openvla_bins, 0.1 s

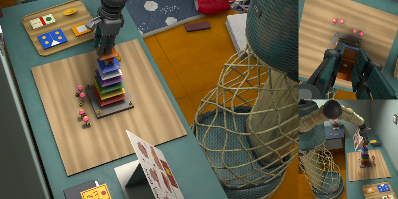R -158 -181 1465, -24 60 76, -39 -78 49, 24. Camera 1478, 7 -55 -83

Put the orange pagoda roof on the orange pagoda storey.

128 128 128 128 128 128 51
